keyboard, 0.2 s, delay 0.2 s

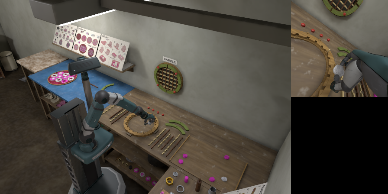R 25 1293 1369, 0 100 0, 88 0 47, 20, tips 17 22 106, 17 70 108, 7 45 63. Base. Camera 1393, -1 59 81, 100 1 0

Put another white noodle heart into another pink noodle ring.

> x15 B -58 0 0.0
